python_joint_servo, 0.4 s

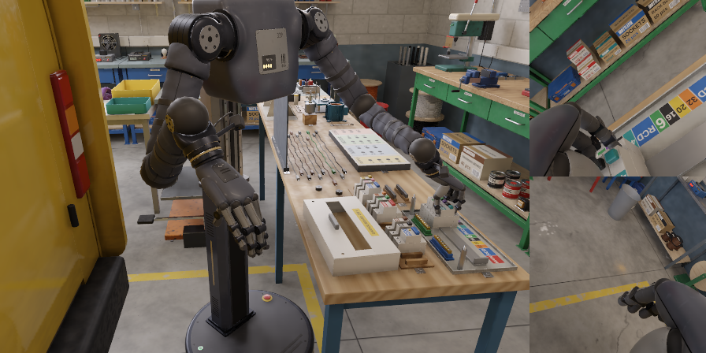R joints 0 25 32 120 38 -95 -12, 427 -436 283, 0 0 -100, 100 0 0, 96, tips 15 -12 123, 21 106 124, 4 106 125, -13 107 122, -28 104 102. L joints 24 30 -41 79 1 -75 83, 562 318 70, 0 0 -100, -67 -74 0, 23, tips 14 -20 124, 15 -73 125, 6 -45 63, -10 -43 56, -22 -42 51. Torso joints 931. Base. Camera 870 -843 664, -62 67 -41, 73 68 0
right.servo_j([0.008, 0.445, 0.561, 2.096, 0.658, -1.657, -0.202])
right.gripper.move(0.096)
right.move_thumb(0.015, -0.012, 0.123)
right.move_index(0.021, 0.106, 0.124)
right.move_middle(0.004, 0.106, 0.125)
right.move_ring(-0.013, 0.107, 0.122)
right.move_little(-0.028, 0.104, 0.102)
left.servo_j([0.425, 0.529, -0.708, 1.380, 0.025, -1.303, 1.448])
left.gripper.move(0.023)
left.move_thumb(0.014, -0.020, 0.124)
left.move_index(0.015, -0.073, 0.125)
left.move_middle(0.006, -0.045, 0.063)
left.move_ring(-0.010, -0.043, 0.056)
left.move_little(-0.022, -0.042, 0.051)
torso.move(0.931)
base.move(0.000, 0.000, 0.000)

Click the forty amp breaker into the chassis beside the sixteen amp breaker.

right.servo_j([0.015, 0.446, 0.551, 2.093, 0.652, -1.659, -0.197])
left.servo_j([0.418, 0.515, -0.714, 1.336, 0.015, -1.268, 1.455])
left.gripper.move(0.009)
left.move_thumb(0.016, -0.037, 0.121)
left.move_index(0.017, -0.057, 0.122)
